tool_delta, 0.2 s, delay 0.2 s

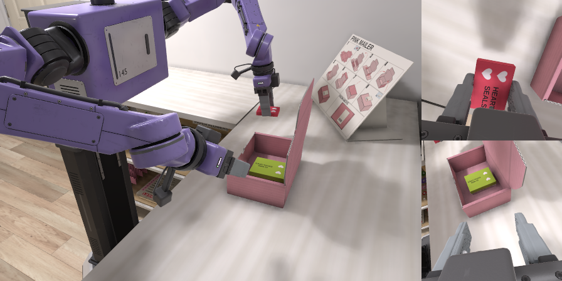R 24 340 500, 51 61 60, 77 -2 -64, 64. L 178 423 937, 18 98 -3, -33 3 -94, 49. Base. Camera 1336, -1 50 87, 100 3 0

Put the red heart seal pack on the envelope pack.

R543572563519481482494 L515623489498502503498 B500500500
